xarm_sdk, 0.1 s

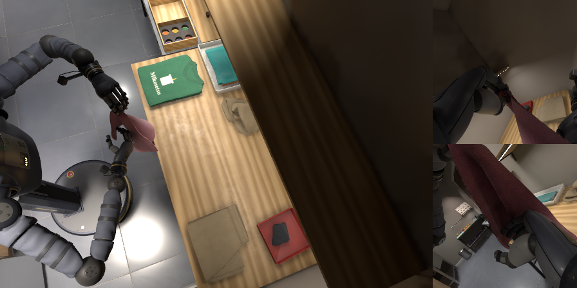R 437 6 1087, -28 94 -18, 95 30 12, 36, tips 15 22 125, 21 72 125, 4 72 125, -13 73 122, -27 75 109. L 508 -3 1278, 23 -68 -69, -22 66 -72, 0, tips 16 -47 121, 21 -57 125, 3 -56 124, -13 -52 122, -27 -54 109. Base. Camera 632 -485 2136, 18 27 -95, 93 -37 7
right.set_servo_cartesian([436.6, 6.2, 1087.3, 147.4, -77.4, 139.7])
right.set_gripper_position(315)
right.move_thumb(15.1, 21.8, 124.5)
right.move_index(21.1, 72.3, 125.4)
right.move_middle(4.1, 72.3, 125.0)
right.move_ring(-12.7, 72.8, 121.7)
right.move_little(-27.3, 74.6, 109.4)
left.set_servo_cartesian([508.2, -2.7, 1277.8, -133.8, -0.1, -161.4])
left.set_gripper_position(0)
left.move_thumb(15.8, -47.2, 121.3)
left.move_index(21.3, -56.7, 125.1)
left.move_middle(3.3, -55.9, 124.2)
left.move_ring(-12.8, -52.1, 121.6)
left.move_little(-27.1, -54.0, 109.4)
base.move(0.0, 0.0, 0.0)

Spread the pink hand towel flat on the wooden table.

right.set_gripper_position(318)
right.move_thumb(15.2, 21.4, 124.6)
right.move_index(21.1, 72.4, 125.4)
right.move_middle(4.0, 72.9, 125.2)
right.move_little(-27.5, 74.5, 109.4)
left.set_servo_cartesian([508.0, -2.7, 1278.0, -133.8, -0.1, -161.4])
left.move_thumb(21.0, -78.6, 101.3)
left.move_index(19.5, -34.5, 114.5)
left.move_middle(4.6, -46.5, 119.5)
left.move_ring(-12.8, -52.0, 121.6)
left.move_little(-27.0, -53.9, 109.4)
